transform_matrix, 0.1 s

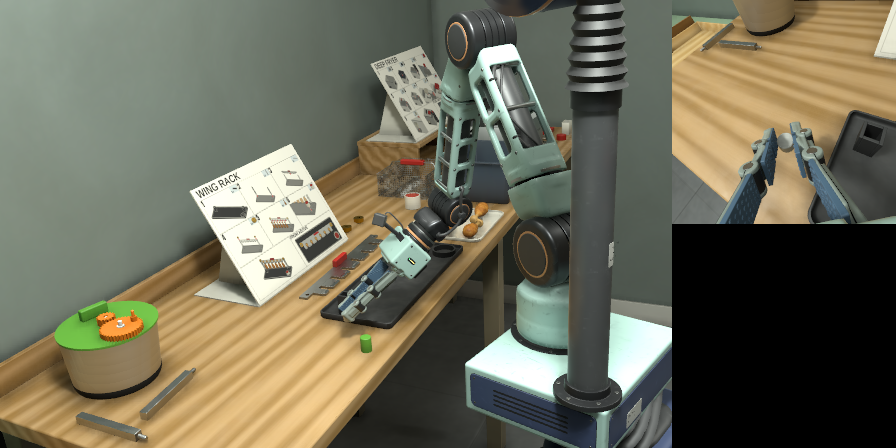R 455 32 69, 44 62 -65, 82 -58 0, 20. Base. Camera -450 952 714, 67 -66 -34, -73 -68 -9
matrix: 0.371 0.817 0.442 0.455 0.528 -0.577 0.623 0.032 0.764 0.002 -0.645 0.069; gripper: 0.020
base: 0.000 0.000 0.000

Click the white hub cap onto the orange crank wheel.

matrix: 0.353 0.836 0.420 0.482 0.538 -0.548 0.640 0.068 0.765 0.000 -0.644 0.096; gripper: 0.000
